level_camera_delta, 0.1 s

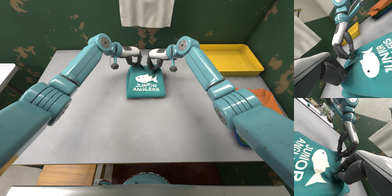R 30 470 508, -16 98 15, -82 -22 53, 0, tips 17 41 123, 23 55 125, 4 54 123. L -54 465 517, 16 98 15, -81 22 -54, 0, tips 15 -45 122, 18 -52 125, 4 -54 124. Base. Head 0 56. Camera 518, 0 83 56, 100 0 0

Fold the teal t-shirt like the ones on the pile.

R498500506497497498500t502522490i497484493m500494497 L498503506498504501500t504482492i502516493m501508496 B500500500 E500500
